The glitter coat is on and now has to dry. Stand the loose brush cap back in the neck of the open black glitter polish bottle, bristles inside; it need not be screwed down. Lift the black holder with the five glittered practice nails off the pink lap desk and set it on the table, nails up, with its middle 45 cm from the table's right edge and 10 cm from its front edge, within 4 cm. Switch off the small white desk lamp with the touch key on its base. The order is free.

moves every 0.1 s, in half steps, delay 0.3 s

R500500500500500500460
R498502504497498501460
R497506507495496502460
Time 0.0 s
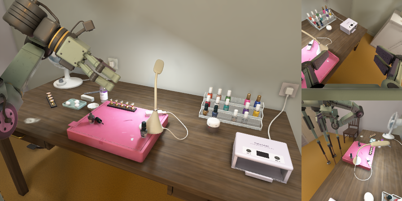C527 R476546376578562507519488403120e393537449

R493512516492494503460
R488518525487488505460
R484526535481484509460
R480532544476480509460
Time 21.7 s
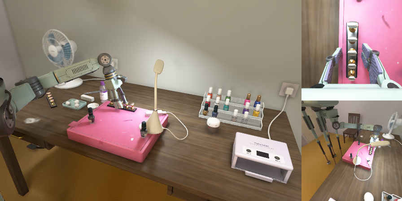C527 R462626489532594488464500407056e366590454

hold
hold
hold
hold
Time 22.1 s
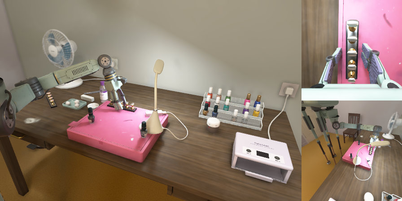C527 R462627489532594488464500407055e365591454

hold
hold
hold
hold
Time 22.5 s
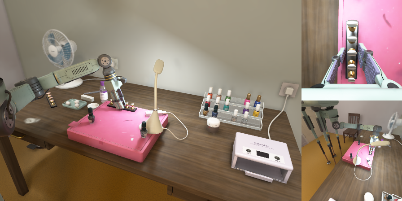C527 R462627489532594488464500407036e365590454

hold
R500492500
R500478500
R502452496e506480505
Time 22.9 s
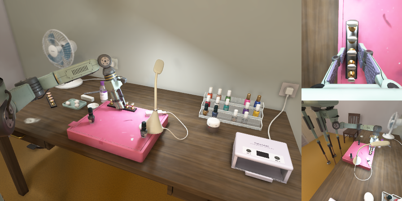C527 R462627489532594488464500407035e365590454

R504434491e506472505
R508432473e505470504
R515440452
R523452425
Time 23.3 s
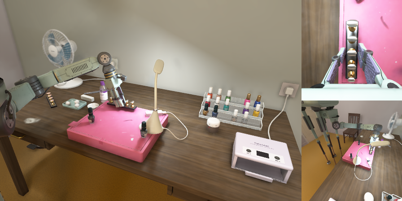C527 R462622489532594488464500407035e366588455

R529462408
R529468403498502499500
R530470400
R530472400
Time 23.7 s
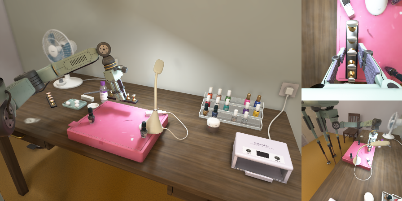C527 R465609479532594488464501407035e366583455

R533472399
R537474400
R544480399e552484506
R551486402498502499500e563488507
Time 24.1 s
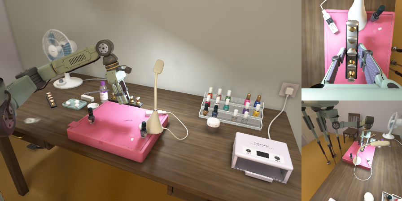C527 R471603460532594488464501407035e369580456

R556492407
R560498411500502500500
R563504414
R571510420
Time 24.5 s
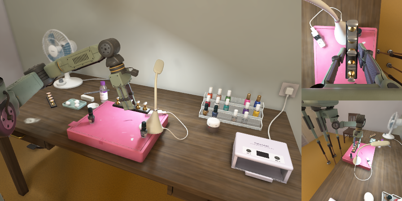C527 R482598436532594488463500407035e380576458

R578518425
R580526435
R585534444499502497500e588508476
R589542455e588518472
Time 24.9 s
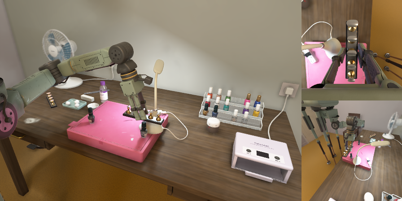C527 R496599417531594488462500407035e398571457

R588548465
R588554472
R586560475
R570570481500502500500
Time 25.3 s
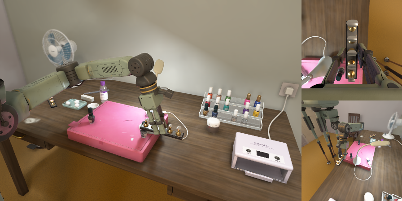C527 R512606405531594487462500408035e417572452

R550576487
R528578495501500498500
R511572500
R503554503
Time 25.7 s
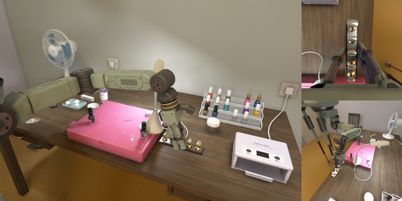C527 R532620398531594486461499408035e432577445

R501532503
R499514502
hold
R499498502
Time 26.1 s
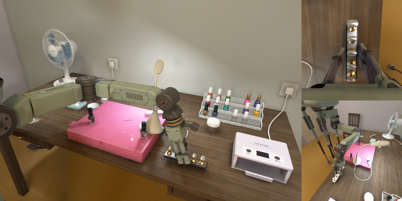C527 R536635397531594487461500408035e435584443

hold
hold
hold
R500500500
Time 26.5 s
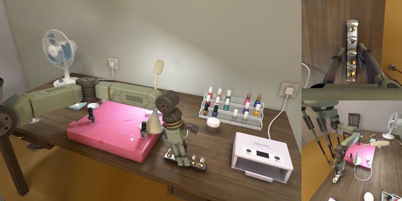C527 R536637398531594487461500408035e434585443

R500502500
R500506500
R500508500
R500508500
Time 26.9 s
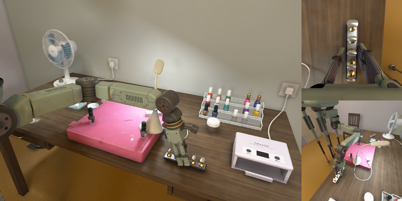C527 R536637398531594487461500408035e434585443

R500508500
R499508502
R499510502
R498512499
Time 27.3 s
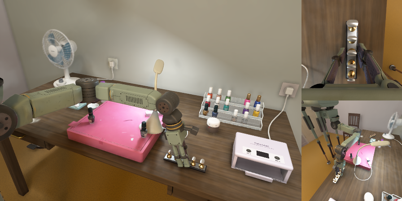C527 R536639398531594487461500408035e434586443

R500500500
hold
hold
hold
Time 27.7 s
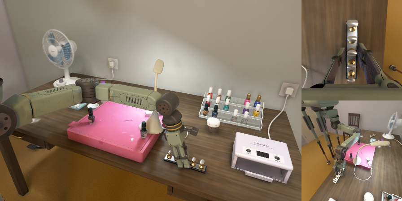C527 R536639398532594487461500408035e434586443

hold
hold
R498500499500500500521
hold
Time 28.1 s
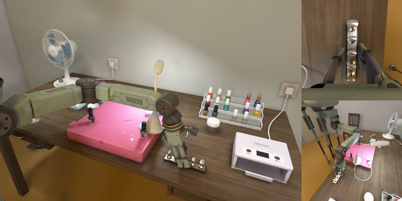C527 R536639398532594487461500408035e434586443

hold
hold
hold
hold
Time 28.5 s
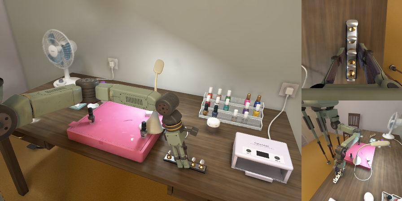C527 R536639398532594487461500408041e434586443

R500494500
R500484500
R500466500
R500446500
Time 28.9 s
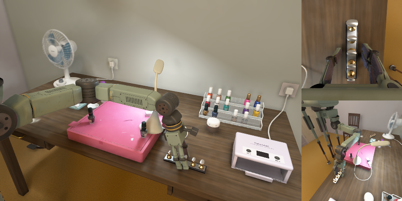C527 R536639398532594487461500408056e434586443

R498430499500498500460
R492422499500494500460
R482428496498490499460
R470446493496482498460
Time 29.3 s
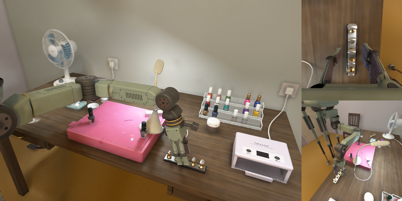C527 R536634398532594487461500408056e434582443

R459464493496474498460
R450474490496468498464
R443478490496466498500
R441480489495464498500
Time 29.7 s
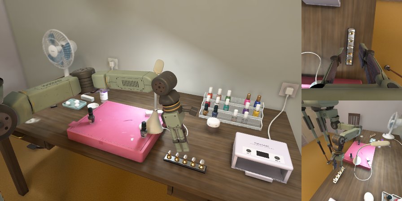C527 R532617397534593488469499405036e432574445

R442480491494462499500
R444482497494462499500e470490513
R446482504494462499500e467494514
R448484509491464500500
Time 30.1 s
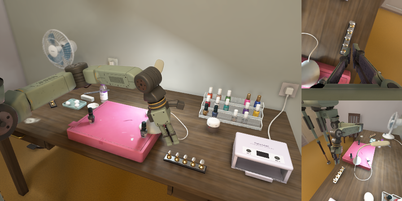C527 R520612394538592495494497400000e424571449

R450486513489464500500
R452490518489464500500
R455492526489464500500
R460492530488464501500
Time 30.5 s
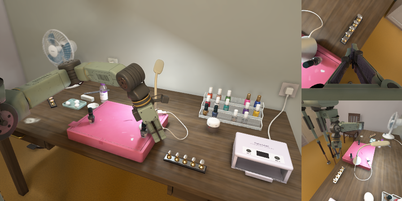C527 R508608395540592501522492403000e416569452

R460494535488464501500
R462498540487464501500
R465500543485466500500
R469500550485466500500
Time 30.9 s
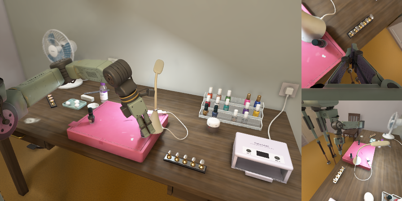C527 R498606400540592504547483413000e407569455

R471502555486466498500
R474504558484466497500
R475506565482466496500
R478508569481468498500e445536499
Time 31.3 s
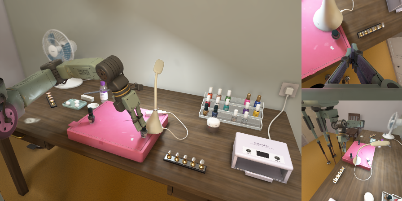C527 R490606409539592504568475431000e395571457

R479510572481468498500
R480510572482468496500
R483508567484470497500
R484508559486474498500
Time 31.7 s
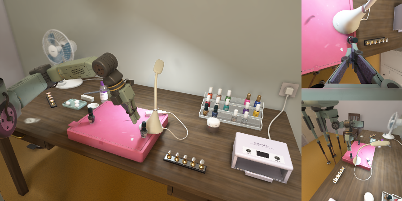C527 R485607423541591502582465454000e382578458

R488506541490482498500
R492504527495488498500
R496502514498494499500
hold
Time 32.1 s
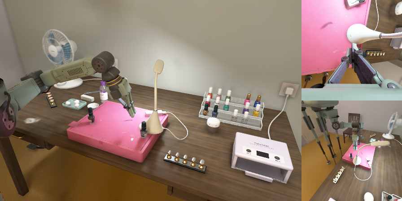C527 R481609437543591499588458478000e372584456

hold
R500500500500500500500
hold
hold
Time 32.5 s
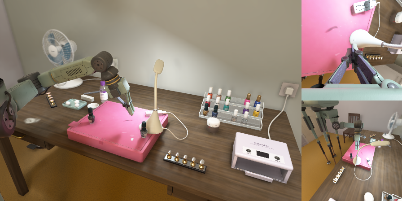C527 R480609441543590499589457484000e369585456

R505504502
R512514508
R520528518
R528538526
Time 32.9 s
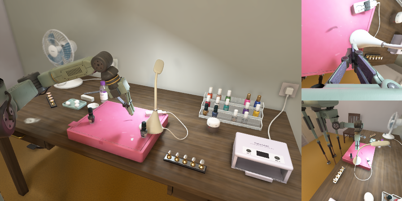C527 R480609441543590499589457484000e369585456

R531544527
R531544523
R523542513
R513536506
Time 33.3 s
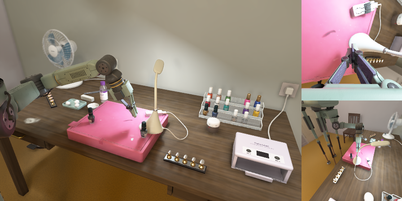C527 R484615445543590499589457484000e372588456

R506526501
R504518500
R503510499
R503506499
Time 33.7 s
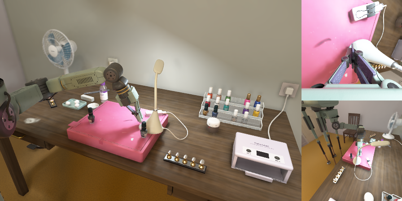C527 R489624448543590499589457484000e375592456

R501502498
R500494500
R496484500
R493476501
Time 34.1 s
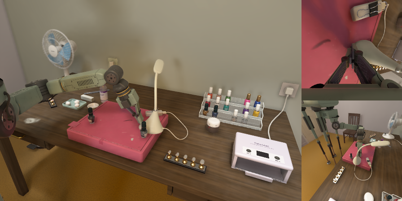C527 R489625448544590499589457484000e375593456

R493478501
R497486501
R499492502
hold
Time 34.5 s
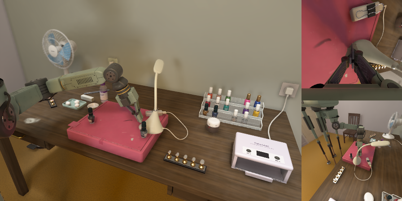C527 R488622448544590499589457484000e375591456

hold
hold
R496492500
R493482501
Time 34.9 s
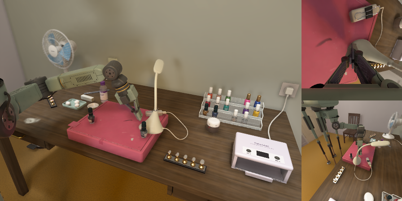C527 R488620448543590499589457484000e375590456

R488464503
R484448506502500501540
R482430510509498504540e500458504
R487418514515498507540
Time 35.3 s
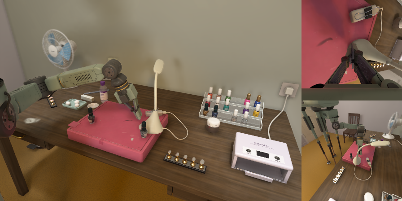C527 R487619449543590499589457484000e374589456

R492424514515498507540
R494440513515496507540
R496458509511496505540
R498474504505498502540
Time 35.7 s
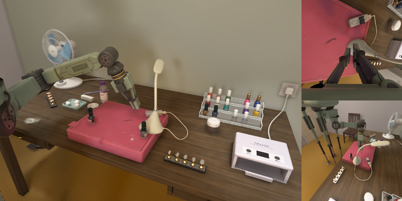C527 R484604451541591505590460483011e374580457

R499488502502500501540
R501496503502500501534
hold
hold
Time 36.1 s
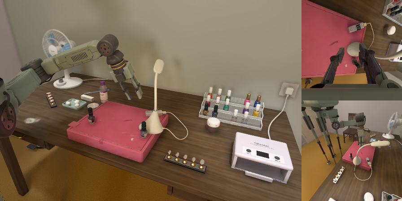C527 R483594453538592513592465482046e376571457

hold
hold
hold
hold
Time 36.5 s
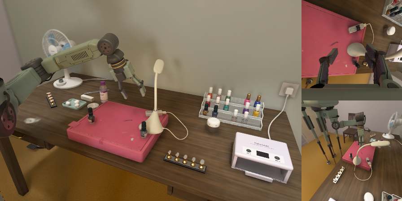C527 R483594453537592514592465482077e376570457

hold
hold
hold
hold
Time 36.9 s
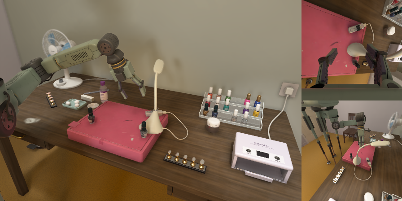C527 R483594453537592514592465482080e376570457

hold
hold
hold
hold
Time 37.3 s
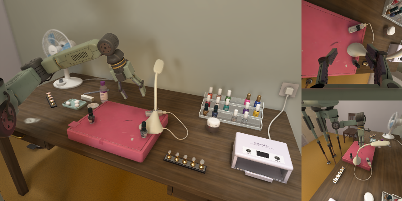C527 R483594453537592514592465482080e376570457

hold
hold
hold
hold
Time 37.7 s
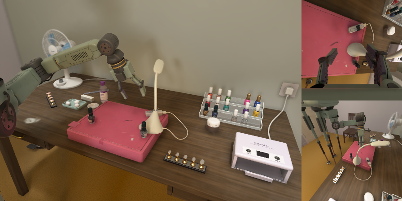C527 R483594453537592514592465482080e376570457

done
